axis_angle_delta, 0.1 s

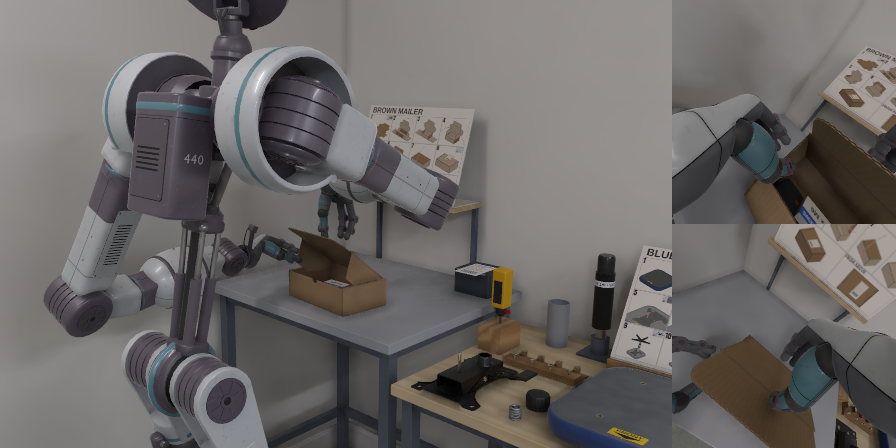R 628 329 204, -10 -1 -99, 99 12 -10, 60, tips 23 18 153, 30 98 155, 6 98 155. L 591 461 121, 85 -39 -36, -46 -87 -15, 25, tips 21 -33 153, 30 -79 155, 6 -78 154. Base. Camera -737 -1053 637, 69 69 -21, 71 -70 0

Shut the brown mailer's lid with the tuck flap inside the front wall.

right position: -0.1 0.0 0.0; rotation: 0.02 -0.97 -0.26 0.3; gripper: 6.1; thumb: -0.1 -0.1 0.1; index: 0.0 0.0 0.0; middle: 0.0 0.1 0.0
left position: -3.0 0.4 0.4; rotation: -0.05 -0.05 -1.00 0.5; gripper: 2.3; thumb: 0.0 -0.4 0.0; index: 0.0 0.0 0.0; middle: 0.0 -0.1 0.0
base: 0.0 0.0 0.0
